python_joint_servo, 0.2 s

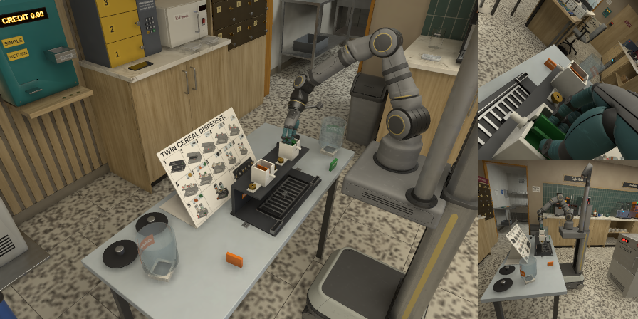R joints 27 27 30 110 36 55 -112, 419 114 206, -6 8 -100, -1 100 8, 14, tips 13 27 104, 19 53 105, 3 53 105. Torso joints 569. Base. Camera -77 1111 887, 49 -66 -57, -81 -59 -1
arm.servo_j([0.476, 0.470, 0.526, 1.924, 0.621, 0.959, -1.957])
arm.gripper.move(0.014)
arm.move_thumb(0.013, 0.027, 0.104)
arm.move_index(0.019, 0.053, 0.105)
arm.move_middle(0.003, 0.053, 0.105)
torso.move(0.569)
base.move(0.000, 0.000, 0.000)

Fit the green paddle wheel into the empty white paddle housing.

arm.gripper.move(0.019)
arm.move_thumb(0.013, 0.024, 0.104)
arm.move_index(0.019, 0.056, 0.105)
arm.move_middle(0.003, 0.056, 0.105)
